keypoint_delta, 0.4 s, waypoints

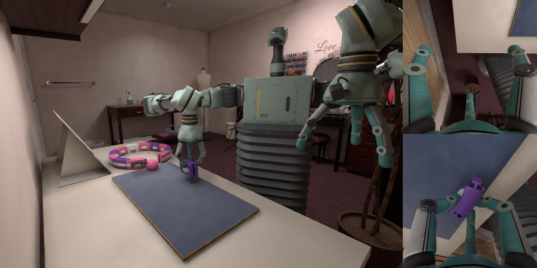R -44 272 706, 0 100 0, 78 0 63, 27, tips 0 -28 147, 14 11 144, -14 11 144. L 298 124 399, 0 100 0, -94 0 35, 142, tips 0 82 147, 71 -41 147, -71 -41 147. Base. Camera 356, 0 22 97, 100 2 0

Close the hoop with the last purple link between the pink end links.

R434455553500500525491501474t500517493i498488496m502487496 L501500500499500500499500500 B500500500
